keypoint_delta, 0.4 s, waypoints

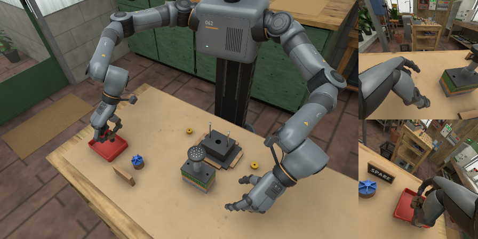R -311 626 541, 1 100 -1, -75 0 -67, 20, tips 16 21 108, 26 70 109, 6 45 63, -14 43 57. L 117 645 300, -50 79 34, 49 -7 87, 51, tips 17 0 124, 28 -92 125, 6 -44 75, -13 -41 66. Base. Camera 1575, -6 72 69, 100 8 0

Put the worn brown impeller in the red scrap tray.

R495501500486500490509500511t502509497i499491496m500500500r500500500 L501500500501500504497501496t500501500i500501500m500500499r500500500 B500500500
